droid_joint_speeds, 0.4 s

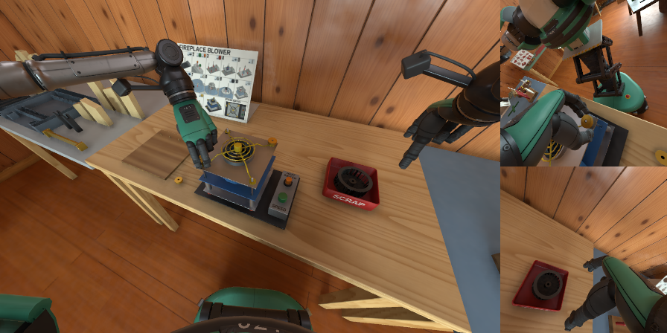R joints 111 82 -89 132 -116 95 -99, 439 -323 227, 0 0 -100, 82 -57 0, 96, tips 15 -12 123, 23 106 124, 6 106 126, -10 40 66, -22 39 60. L joints 111 46 -105 91 134 -93 -104, 436 162 168, 1 0 -100, 83 56 1, 30, tips 15 -25 124, 24 -69 125, 6 -70 126, -10 -43 56, -22 -42 51. Torso joints 232. Base. Head 4 41. Camera 144 5 480, 65 5 -75, 7 -100 -1

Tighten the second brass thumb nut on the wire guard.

[-0.02, 0.00, -0.02, -0.01, -0.02, -0.02, 0.00, 0.00, 0.000, 0.000, 0.000, 0.000, 0.000, 0.000, 0.000, 0.000, 0.000, 0.000, 0.000, 0.000, 0.000, 0.000, 0.000, 0.17, 0.70, -0.14, 0.72, -0.32, 1.19, 1.77, 0.65, 0.000, 0.000, 0.000, 0.000, 0.000, 0.000, 0.000, 0.001, -0.002, 0.000, 0.004, 0.020, 0.000, 0.004, 0.008, 0.007, 0.000, 0.000, 0.000, 0.00, 0.00]
